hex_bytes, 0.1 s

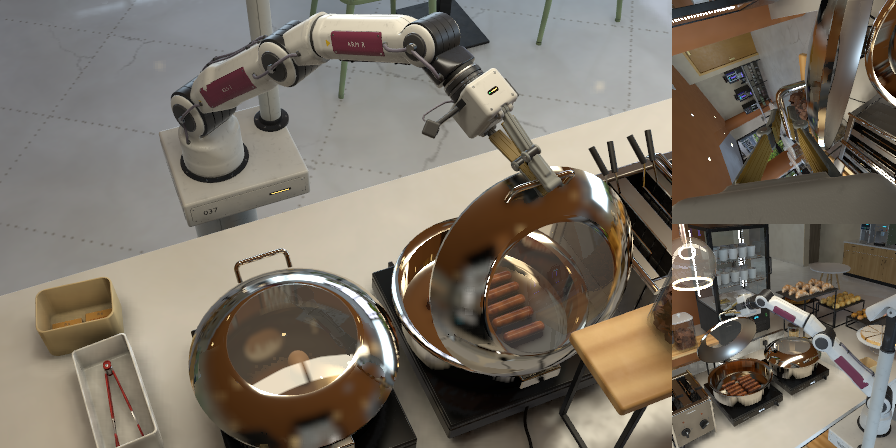R 290 848 806, 59 44 -68, -16 89 43, 14. Camera 1390, -2 76 65, 100 2 0

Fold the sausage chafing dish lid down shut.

800800800800800800FFF
